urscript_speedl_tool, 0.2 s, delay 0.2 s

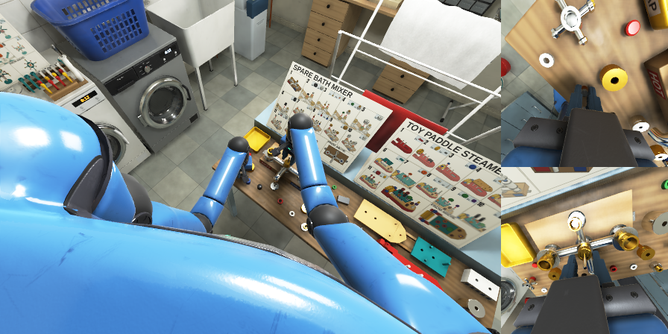R 161 749 439, 0 100 0, 70 0 -71, 31. L -41 845 415, 0 100 0, 100 0 8, 13. Base. Camera 868, 0 88 47, 100 0 0

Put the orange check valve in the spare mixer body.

speedl(in_tool([0.024, 0.053, -0.094, 0.00, 0.00, 0.00]), a=5) # right
rq_move(171) # right
speedl(in_tool([0.055, 0.105, -0.126, 0.00, 0.00, 0.00]), a=5) # left
rq_move(231) # left
set_base([0.000, 0.000, 0.00])
